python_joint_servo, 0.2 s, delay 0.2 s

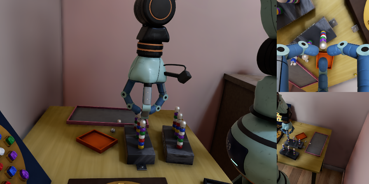R joints -19 13 123 -5 37 -13, 355 126 948, -1 -1 -100, 81 59 -1, 18, tips 0 -17 132, 15 8 132, -15 9 132. Torso joints 271. Base. Camera 344 601 1150, 6 -95 -29, -99 -9 9
arm.servo_j([-0.336, 0.227, 2.140, -0.086, 0.651, -0.230])
arm.gripper.move(0.018)
arm.move_thumb(0.000, -0.017, 0.132)
arm.move_index(0.015, 0.008, 0.132)
arm.move_middle(-0.015, 0.009, 0.132)
torso.move(0.271)
base.move(0.000, 0.000, 0.000)

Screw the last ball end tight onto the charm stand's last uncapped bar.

arm.servo_j([-0.210, 0.238, 2.113, -0.014, 0.659, -0.614])
arm.gripper.move(0.019)
arm.move_middle(-0.015, 0.010, 0.132)
